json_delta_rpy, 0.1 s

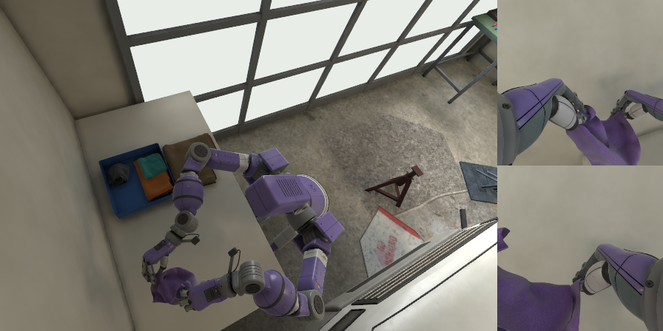R 696 -35 403, 54 61 -58, 84 -29 47, 0, tips 14 41 124, 22 49 125, 4 48 125, -13 47 122. L 622 72 510, 36 -29 -89, -92 7 -39, 0, tips 17 -44 122, 22 -58 125, 4 -56 124, -13 -53 122. Base. Camera 618 144 1469, -38 -30 -87, -79 59 15

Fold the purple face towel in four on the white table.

{"right": {"position": {"x": -3.2, "y": -6.1, "z": 3.2}, "rotation": {"roll": -3.5, "pitch": 0.2, "yaw": -0.8}}, "left": {"position": {"x": -0.3, "y": 0.8, "z": -5.9}, "rotation": {"roll": -1.6, "pitch": 1.2, "yaw": -0.6}}}
